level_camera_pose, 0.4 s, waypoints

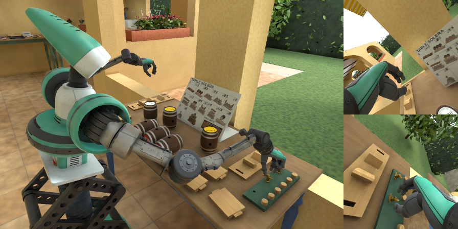R 436 636 756, 6 99 -12, 90 0 44, 30, tips 15 25 124, 24 69 126, 6 70 125, -10 40 66, -22 39 60. L -121 396 1387, 25 90 35, -68 42 -60, 16, tips 15 -31 124, 24 -62 126, 6 -62 125, -10 -40 66, -21 -39 60. Base. Camera 712, 1 44 90, 100 -2 0
R609659439506599488590500544030t500500500i500500500m500500500r500500500l500500500 L470599597525590535432542440016t500500500i500500500m500500500r500500500l500500500 B500500500

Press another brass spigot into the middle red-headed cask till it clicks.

R609668440506599488590500544030i500499500r500501500
